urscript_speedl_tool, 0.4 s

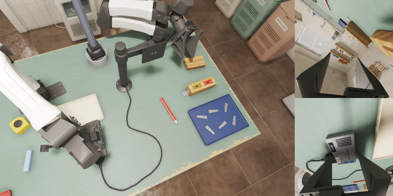R -178 703 89, 24 97 7, -31 1 95, 75. L 223 629 474, 44 16 -88, 77 44 46, 75. Camera 742, 7 92 39, 100 -8 0

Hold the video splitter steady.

speedl(in_tool([0.001, -0.001, 0.022, 0.01, 0.00, 0.00]), a=5) # right
rq_move(0) # right
speedl(in_tool([0.000, 0.000, 0.000, 0.00, 0.00, 0.00]), a=5) # left
rq_move(0) # left
